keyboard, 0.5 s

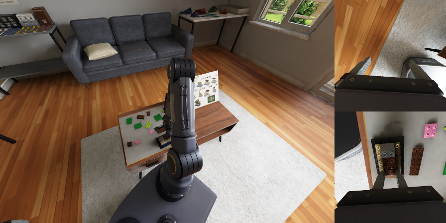R 13 759 398, 0 100 0, -48 0 88, 30. L -626 647 -107, 0 100 0, 66 0 75, 110. Base. Head -49 50. Camera 1244, 0 77 64, 100 0 0

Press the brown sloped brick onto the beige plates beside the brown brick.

R> z10
